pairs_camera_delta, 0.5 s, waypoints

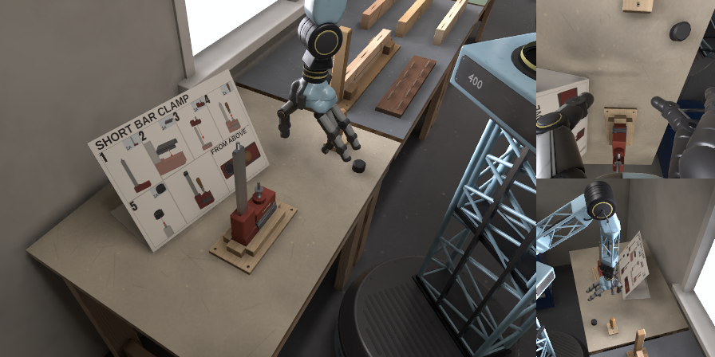R 104 -104 1092, -4 77 64, 85 37 -39, 98, tips 0 -67 176, 30 124 156, 0 55 178, -30 124 157. Camera 837, 0 -71 -71

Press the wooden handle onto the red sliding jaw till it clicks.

position x=+86 y=-96 z=+59 rotation rx=+4.2 ry=+1.4 rz=-1.7 grip=-26 thumb thumb_x=+0 thumb_y=+16 thumb_z=+0 index index_x=+0 index_y=+0 index_z=+0 middle middle_x=+0 middle_y=-10 middle_z=+0 ring ring_x=+0 ring_y=-1 ring_z=+1
